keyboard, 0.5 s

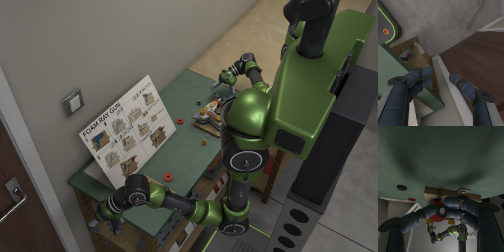R 193 1241 1340, -32 63 -70, 94 16 -29, 12, tips 0 -15 130, 12 13 130, -12 15 131. L -248 1145 594, -26 97 3, -89 -22 -39, 30, tips 0 24 146, 12 -24 146, -12 -23 146. Base. Camera 1281, 2 73 68, 100 -3 0

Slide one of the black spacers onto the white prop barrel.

R> a6 s9 x3 thumb 0 -2 0
